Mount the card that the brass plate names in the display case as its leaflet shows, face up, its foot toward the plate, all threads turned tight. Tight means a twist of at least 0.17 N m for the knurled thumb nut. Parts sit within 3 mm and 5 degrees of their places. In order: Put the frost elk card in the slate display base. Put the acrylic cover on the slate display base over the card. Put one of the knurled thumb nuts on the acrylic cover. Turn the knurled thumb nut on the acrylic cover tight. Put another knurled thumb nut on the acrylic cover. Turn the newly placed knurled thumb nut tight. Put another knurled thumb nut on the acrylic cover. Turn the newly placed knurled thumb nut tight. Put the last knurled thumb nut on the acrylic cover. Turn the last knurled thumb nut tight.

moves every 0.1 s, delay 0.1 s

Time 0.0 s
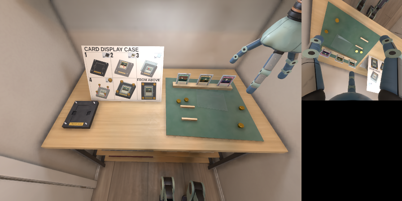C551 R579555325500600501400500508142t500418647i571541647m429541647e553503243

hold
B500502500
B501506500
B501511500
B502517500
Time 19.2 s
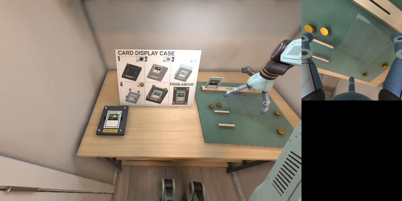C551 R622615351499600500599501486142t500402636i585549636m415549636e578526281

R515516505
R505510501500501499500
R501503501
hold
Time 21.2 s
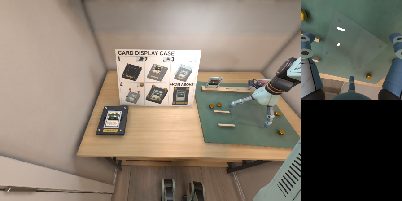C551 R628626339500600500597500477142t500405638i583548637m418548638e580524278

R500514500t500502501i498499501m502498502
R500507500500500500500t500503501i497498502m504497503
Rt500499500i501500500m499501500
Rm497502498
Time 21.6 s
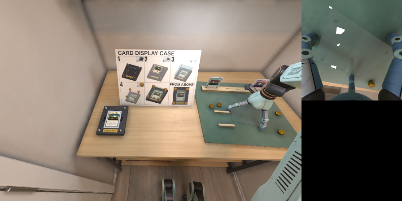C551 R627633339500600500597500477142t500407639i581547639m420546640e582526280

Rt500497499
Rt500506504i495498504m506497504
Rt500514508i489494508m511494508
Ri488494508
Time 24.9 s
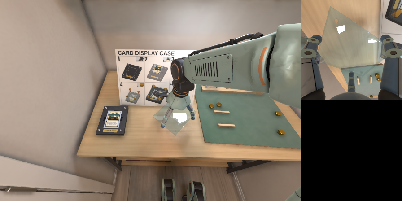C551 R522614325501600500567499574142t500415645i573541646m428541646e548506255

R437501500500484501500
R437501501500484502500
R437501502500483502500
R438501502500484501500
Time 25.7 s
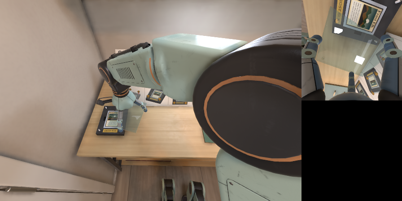C551 R467615326501600500523500597142t500416645i573541646m428541646e526516269

R451515503500486501500
R468518502500489501500
R485517501501493501500
R495510500
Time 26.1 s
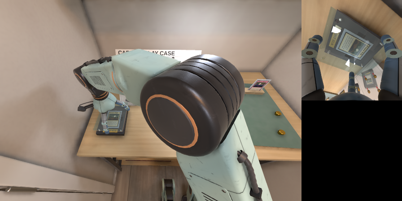C551 R450621327501600500503500600142t500416645i573542646m428542646e512526275

R499503500500499501500
hold
hold
Ri483493505
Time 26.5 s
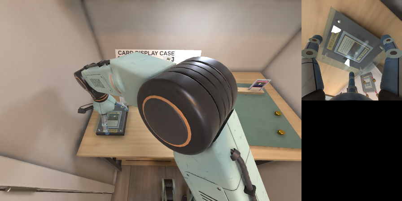C551 R449623327500600500501500600142t500416645i573542646m428541646e510528276

R501502500
R501504500
R501505500
R501505500501500500500
R501505500
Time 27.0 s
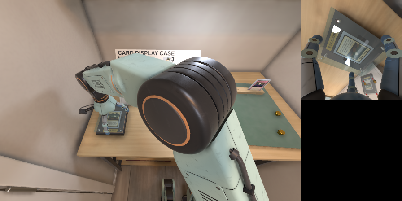C551 R449625327500600500502500600142t500416645i573542645m428542646e510528276

R500504500
R500505500
R500505500
R500505500
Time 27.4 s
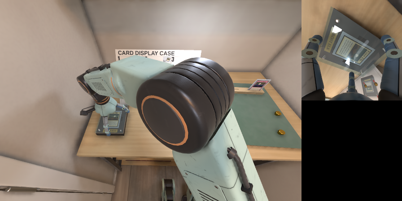C551 R449627327500600501502499600142t500416645i573542645m428542646e510528276

R500503500
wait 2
Rt500505502i490496504m510496504
R500500500t500501501i498499501m502499501
Rt500498499i501501499m499501499
R500499500t500497498i503502498m497502498
R500496500t500492495i506504495m494504495
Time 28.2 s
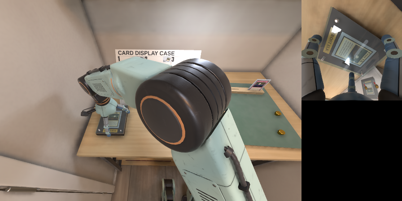C551 R449629327500600501502499600142t500415645i574542645m426542645e509529277

R500493500t500490494i510506492m491505493
R500487500t500493496i505503496m494504495
R500483500t500498498
R500485500
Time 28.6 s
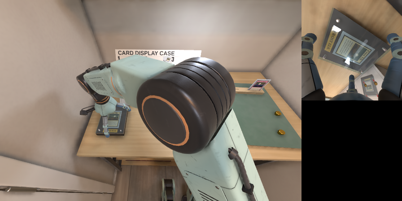C551 R449625327500600501502499600142t500406639i582547639m419547640e510528276

R500489500
R500494500
Rm500499500
hold
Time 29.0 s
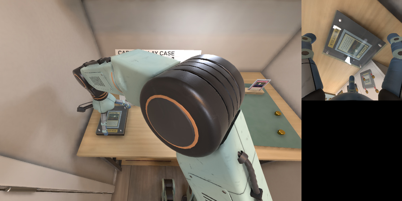C551 R449620327500600501502499600142t500406639i581547639m418547639e511526275

hold
R503494500500498500500t500510507i491495507m510495507
R510488500500495500500
R530490501500492500500t500511506i490494506m510495506
R549495502499488500500t500509503i488493503m510494503
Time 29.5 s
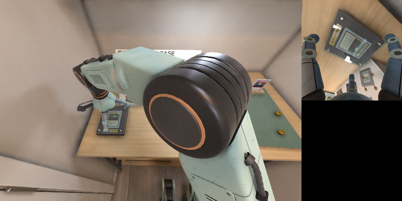C551 R451618327499600501498499600142t500413644i576544644m424544643e513525274

R558497501499486500500t500507501i489494501m509494501
R561498501500486500500t500505500i489494500m512493500
R561499501500486499500t500504500i490494500m511494500
R561499500499485499500t500508500i490494500m511494500
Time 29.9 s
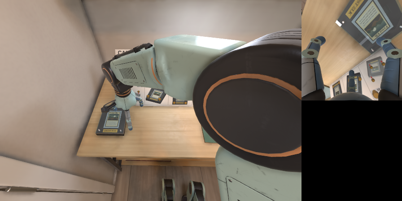C551 R475616328499600501478499598132t500423647i562536647m437536646e528516269

R562499500499485499500t500510500i489494500m511494500
R562499501500485499500t500510500i490494500m511494500
R563499500500485499500t500509500i489494500m511494500
R562499500500485499500t500508500i489494500m511494500
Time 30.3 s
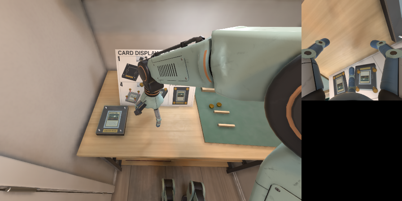C551 R502616328499600501456499590105t500434647i550529647m450529646e540510263

R562499500500485499500t500509500i490494500m511494500
R563500500499485499500t500509500i490494500m510494500
R561500500499486499500t500510500i490494500m510494500
R562500499500486499500t500510500i491495500m508495500
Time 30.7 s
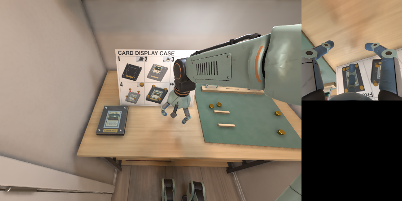C551 R530616328498600500437499577079t500444647i538522647m463522646e548507257

R562500499500485499500t500510500i496497500m504497500
R561501499500485498500t500512500i497498500m503498500
R562502499500485498500t500512500i498499500
R562501499500485499500t500502499i496498499m503498499
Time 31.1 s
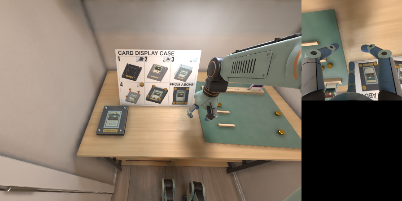C551 R557616328499600500421499561059t500457647i530517647m470517646e553506255

R563501499500485499500t500504499i492496498m508495498
R561502502500485499500i498499500m501499500
R549502519499486499500t500507499i496498499m504498499
R537502538499486499500t500503500i504502501m496502501
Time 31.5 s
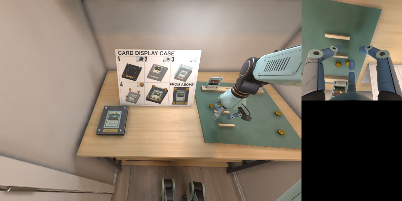C551 R584617327499600500409499541046t500464646i525514645m475514645e559508259

R521507550500486499500t500501501m497502501
R508512551501487499500
R501514536501490499500
R500515520501493499500
